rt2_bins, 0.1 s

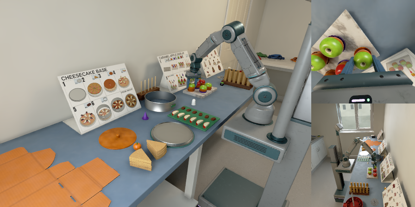R 580 -84 59, 12 -8 -99, 50 86 -1, 52. Base. Camera -162 1148 544, 61 -68 -42, -73 -68 3

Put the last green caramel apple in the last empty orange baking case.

0 127 128 126 128 128 128 93 128 128 128
